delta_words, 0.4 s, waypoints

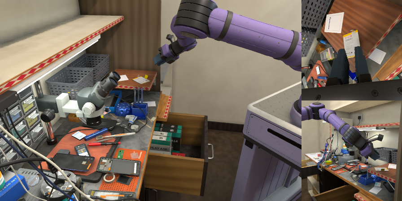R 30 405 1160, -72 61 31, 66 50 56, 14. Camera 646, -1 48 88, 100 1 0

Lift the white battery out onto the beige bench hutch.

R right 2 up 4 tipaway 0
